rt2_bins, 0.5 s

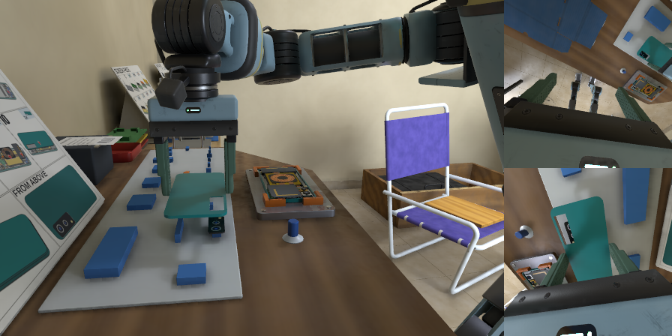R 578 -202 58, 1 0 -100, 97 -25 1, 75. L 500 73 284, 0 0 -100, 0 -100 0, 110. Base. Camera 669 261 226, -33 -90 -30, -94 35 -1

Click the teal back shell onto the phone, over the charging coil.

0 77 105 130 128 128 128 96 128 128 128 128 128 128 0 128 128 128
